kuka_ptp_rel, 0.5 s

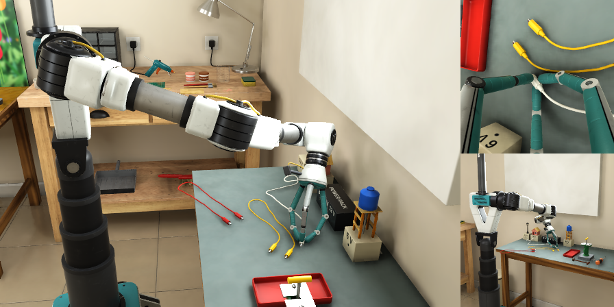R joints 74 27 -97 67 74 -106 -11, 581 -340 15, -36 -48 -80, 47 65 -60, 9, tips 0 -13 198, 8 4 199, -10 4 199. Torso joints 387. Camera 107 -1204 703, 27 87 -41, 96 -29 1

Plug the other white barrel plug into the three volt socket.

PTP_REL {A1 1.18, A2 0.54, A3 -1.95, A4 4.63, A5 -1.92, A6 -1.18, A7 -1.83}
GRIP(0.0)
SET_thumb({thumb_x 0.0, thumb_y -4.0, thumb_z 1.8})
SET_index({index_x 5.6, index_y 4.8, index_z 2.0})
SET_middle({middle_x -5.6, middle_y 4.4, middle_z 2.1})
